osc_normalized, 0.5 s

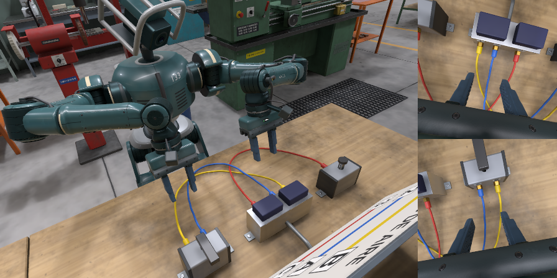R 501 -69 157, 27 3 -96, 10 -100 0, 47. L 478 190 156, 26 2 -97, 9 -100 0, 48. Base. Camera 938 -144 632, -75 28 -59, 41 91 -9

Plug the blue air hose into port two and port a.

[-0.112, -0.075, 0.204, -0.005, 0.003, 0.002, 0.08, -0.123, 0.054, 0.205, -0.001, -0.008, -0.001, 0.08, 0.000, 0.000, 0.000]
